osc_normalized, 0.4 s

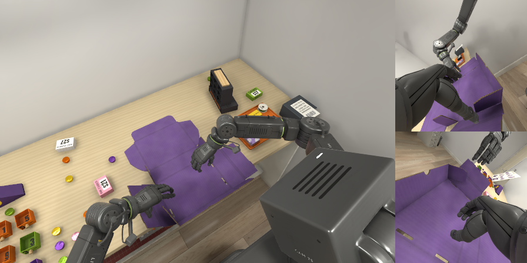R 468 -67 72, 1 0 -100, 1 100 0, 32, tips 13 17 104, 17 61 105, 3 61 105, -11 62 102, -23 63 92. L 394 149 146, 3 -27 -96, -15 95 -27, 81, tips 13 10 103, 18 -87 105, 3 -90 106, -11 -89 103, -23 -86 87. Base. Camera 102 183 865, 53 -32 -79, -54 -84 -2

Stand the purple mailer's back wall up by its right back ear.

[0.159, -0.106, 0.185, 0.002, 0.047, 0.000, 0.27, 0.000, -0.025, 0.003, 0.000, 0.015, 0.003, 0.000, 0.002, 0.006, 0.000, 0.000, 0.000, -0.001, 0.003, -0.007, 0.069, -0.347, -0.242, 0.183, 0.029, 0.002, -1.00, 0.000, 0.000, 0.000, 0.000, 0.000, 0.000, 0.000, 0.000, 0.000, 0.000, 0.000, 0.000, 0.000, 0.000, 0.000, 0.000, 0.000, 0.000]
